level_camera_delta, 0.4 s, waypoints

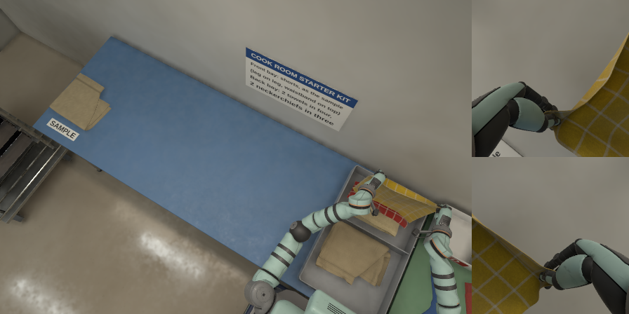R 776 1351 272, 31 79 53, 38 -61 69, 0, tips 15 39 104, 18 45 106, 4 32 102. L 553 1350 407, 32 79 52, -55 60 -57, 0, tips 13 -38 104, 19 -42 105, 4 -35 104. Base. Camera 1707, -2 94 34, 100 2 0

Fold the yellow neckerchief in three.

R487515477494500503500t502531481i497475486m501494496 L486515477495500503500t505468479i495525485m502509493 B500500500
